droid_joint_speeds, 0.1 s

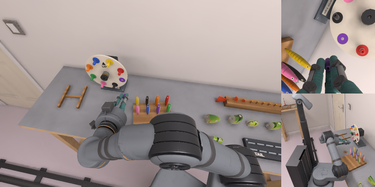R joints -5 -114 43 93 -98 94 125, 272 478 153, 86 36 -37, -26 92 30, 12. Torso joints 722. Base. Camera 2 210 668, 51 33 -79, 55 -84 0

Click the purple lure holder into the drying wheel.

[-0.36, 0.55, 0.93, -0.49, -1.05, 0.71, 0.15, 1.00, 0.000, 0.000, 0.000, 0.00]
